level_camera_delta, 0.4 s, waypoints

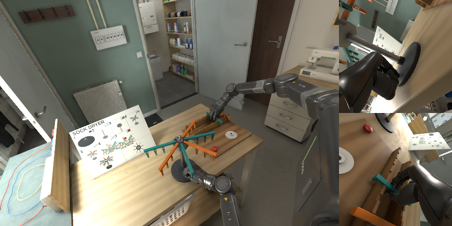R 226 687 884, -20 97 16, -85 -9 -52, 10, tips 15 34 125, 24 59 126, 6 60 125, -10 40 66, -21 39 60. L -16 738 479, -65 74 18, 37 52 -77, 0, tips 21 -44 80, 17 -51 125, 6 -43 75, -10 -40 66, -22 -38 60. Base. Camera 758, -8 56 82, 99 15 0

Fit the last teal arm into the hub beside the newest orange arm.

R500494500500500500490t503524491i498488495m499490495r500500495l501501495 L499508498500500498500t499501500i501504498m500500501r500500500l500500500 B500500500
